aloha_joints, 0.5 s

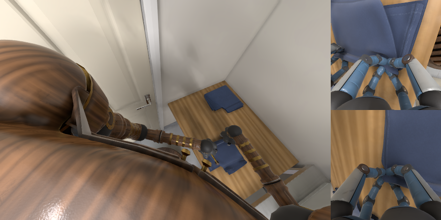R joints 83 45 -125 108 14 -84 -50, 518 -357 26, 22 -30 -93, -10 94 -33, 12, tips 0 -15 174, 14 -2 173, -1 17 174, -13 0 173. L joints 35 13 -109 101 3 -76 85, 351 -225 27, 23 -30 -93, -97 -17 -18, 9, tips 0 14 174, 13 5 174, 0 -14 174, -12 -6 172. Torso joints 568. Base. Camera 89 27 971, 40 21 -90, 46 -89 0
[0.610, 0.229, -1.905, 1.754, 0.059, -1.323, 1.484, 0.04, 0.000, 0.014, 0.174, 0.013, 0.005, 0.174, 0.000, -0.014, 0.174, -0.012, -0.006, 0.172, 1.454, 0.786, -2.182, 1.881, 0.245, -1.460, -0.881, 0.06, 0.000, -0.015, 0.174, 0.014, -0.002, 0.173, -0.001, 0.017, 0.174, -0.013, 0.000, 0.173, 0.568, 0.000, 0.000, 0.000]

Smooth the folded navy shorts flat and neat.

[0.604, 0.225, -1.888, 1.748, 0.066, -1.323, 1.468, 0.00, 0.000, 0.004, 0.168, -0.005, 0.000, 0.162, 0.000, 0.005, 0.162, 0.005, -0.001, 0.162, 1.446, 0.785, -2.172, 1.873, 0.249, -1.458, -0.886, 0.00, 0.000, 0.000, 0.165, -0.008, 0.000, 0.158, 0.000, -0.008, 0.158, 0.011, 0.000, 0.158, 0.567, 0.000, 0.000, 0.000]
